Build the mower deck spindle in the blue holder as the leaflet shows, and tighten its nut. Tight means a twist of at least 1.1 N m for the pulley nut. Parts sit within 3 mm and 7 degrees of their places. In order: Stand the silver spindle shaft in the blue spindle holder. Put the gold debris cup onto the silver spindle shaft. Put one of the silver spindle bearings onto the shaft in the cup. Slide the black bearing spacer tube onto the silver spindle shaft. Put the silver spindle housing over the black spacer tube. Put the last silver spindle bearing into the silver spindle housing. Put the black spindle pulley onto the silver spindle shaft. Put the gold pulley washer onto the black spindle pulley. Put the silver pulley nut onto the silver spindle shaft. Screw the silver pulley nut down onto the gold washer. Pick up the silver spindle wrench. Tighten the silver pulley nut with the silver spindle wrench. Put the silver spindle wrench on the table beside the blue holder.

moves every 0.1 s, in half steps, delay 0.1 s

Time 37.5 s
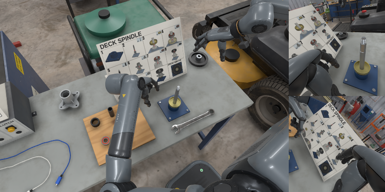C559 R569639392500600500417500556096t517487622i529606623m506607625r482607621e678594371 L506668357538591485469498405047t517498624i527410625m506456575r487460566e482641255

L437502456496464498500
L437500456499464497500
L438500457499464497500
L440502458498464499500
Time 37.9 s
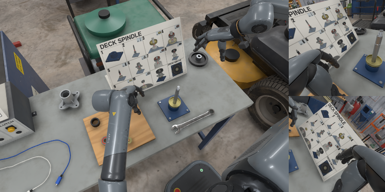C559 R569639392500600500417500556096t517487622i529606623m506607625r482607621e678594371 L492668348542591495496496400047t517498624i527410625m506456575r487460566e482640240

L438502459498464499500
L438502459499464497500
L442506459499464497500
L446516461501464498500
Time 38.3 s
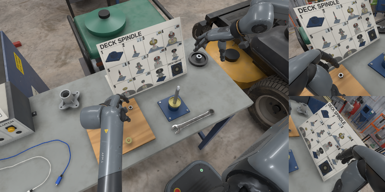C559 R569639392500600500417500556096t517487622i529606623m506607625r482607621e678594371 L477668339544590508527495404047t517498624i527410625m506456575r487460566e485637224

L446534461500466500500
L446554461498468499500
L452560466498472499500
L464554474500478500500
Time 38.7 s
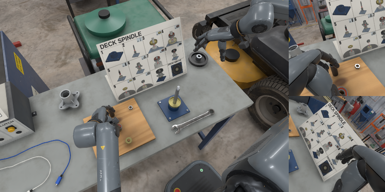C559 R569639392500600500417500556096t517487622i529606623m506607625r482607621e678594371 L464677331541589519551495414047t517498624i527410625m506456575r487460566e490639216

L479536483500488500500
hold
L500504500
hold
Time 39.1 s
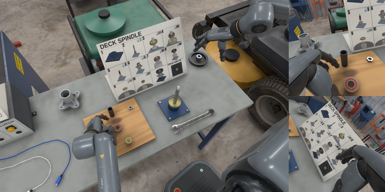C559 R569639392500600500417500556096t517487622i529606623m506607625r482607621e678594371 L460683328540589522557494418047t517498624i527410625m506456575r487460566e492640215

Lt500501500i500501500
L509506504500498500500t500496500i500505500
L524516509t500496500
L532524513i500504500
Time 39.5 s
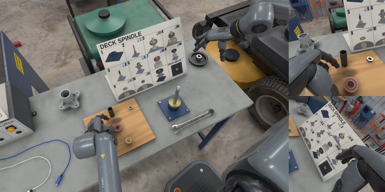C559 R569639392500600500417500556096t517487622i529606623m506607625r482607621e678594371 L462685329540589522558494419044t517496624i527413625m506456575r487460566e492642215

L528526511t500497500
L519524507i500503500
L507524503t500492500i499510500m500500498r500499498
L502518501t500502500i500501500m500500501r500500501
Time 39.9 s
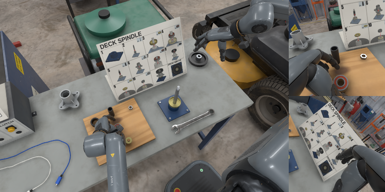C559 R569639392500600500417500556096t517487622i529606623m506607625r482607621e678594371 L467690331540589522558494419039t517492624i527417625m506456575r487460566e494645216

Lt499501500i500497500m500500501r500500501
Lt500502500
Li500497500
L500500500t500501500i500501500
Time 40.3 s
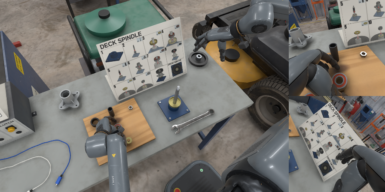C559 R569639392500600500417500556096t517487622i529606623m506607625r482607621e678594371 L467692331540589522558494419038t517492624i527417625m506456575r487460567e495645216

Lt500496500i500505500
Lt500497500
Li500505500
Lt500498500i500505500
Lt500498500i500505500
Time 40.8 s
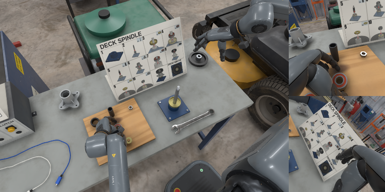C559 R569639392500600500417500556096t517487622i529606623m506607625r482607621e678594371 L467692331540589522558494419033t517489624i526422625m506456575r487460567e495645216

Lt500497500i500505500
Lt500496500i500505500
Lt500496500i500505500
Lt500495500i500506500
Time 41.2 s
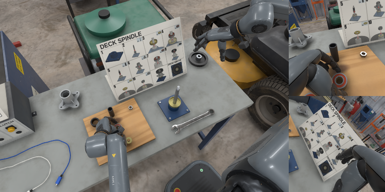C559 R569639392500600500417500556096t517487622i529606623m506607625r482607621e678594371 L467692331540589522558494419027t517486624i526428625m506456575r487460567e495645216

Lt500495500i500506500
Lt500499500i500502500
Lt500492499i499508498m500500498r500500499
Lt501484497i499515495m500500497r500500497
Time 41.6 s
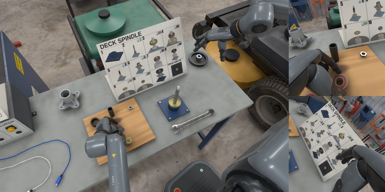C559 R569639392500600500417500556096t517487622i529606623m506607625r482607621e678594371 L467692331540589522558494419022t517483624i525432625m506456575r487460566e495645216

Lt502479495i499519493m500500497
Lt502480496m500500497r500500497
L500498500t503479495i498520493m500500497r500500497
L505486503500502500500t504479496m500500497r500500497
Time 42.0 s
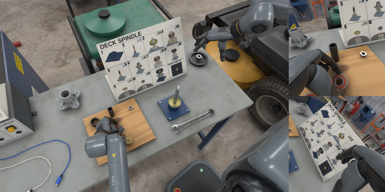C559 R569639392500600500417500556096t517487622i529606623m506607625r482607621e678594371 L467692331540589522558494419020t515482623i525433625m506456571r487460563e495645216

L514468507500508500500m500500497r500500497
L532456517500516500500
L551448527500526500500m500500497r500499497
L560446531500532500500
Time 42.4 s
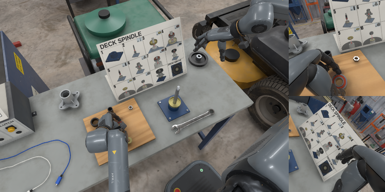C559 R569639392500600500417500556096t517487622i529606623m506607625r482607621e678594371 L472685333542589518551494414020t515482623i525433625m506456568r487460559e493643217

L566444534500534500500t505479496m500500497
L566444534500536500500m500499498r500499499
L566444534500536500500
L566444534501534498500
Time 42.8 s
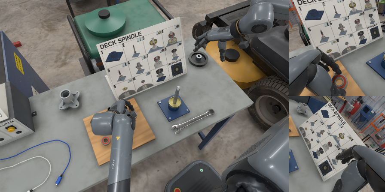C559 R569639392500600500417500556096t517487622i529606623m506607625r482607621e678594371 L487673340544589507526494404020t516482624i525433625m506456564r487458557e487641224

L568444535501534498500
L568444535500534500500
L568444535500534500500
L568444535501534498500
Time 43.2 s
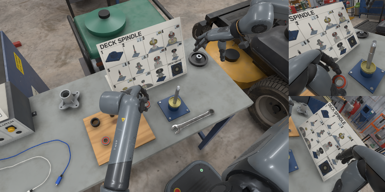C559 R569639392500600500417500556096t517487622i529606623m506607625r482607621e678594371 L502661347544589495500495400021t516482624i525433625m506455564r487458557e482639236

L568444535501536498500
L569446533500534500500
L569450533500534500500
L567464532500530500500
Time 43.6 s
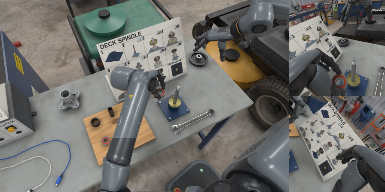C559 R569639392500600500417500556096t517487622i529606623m506607625r482607621e678594371 L519648355541589482471495405021t516482624i525433625m506455564r487458557e479636258

L563484530500524500500
L558500528500518500500t505478495m500500499r500499499
L551508522500514500500
L533508514501510498500
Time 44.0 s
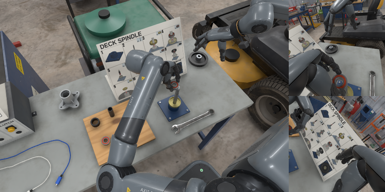C559 R569639392500600500417500556096t517487622i529606623m506607625r482607621e678594371 L532647361538589475456494410021t516482624i525433625m506455563r486457556e482635270

L514504507
hold
hold
L499500497
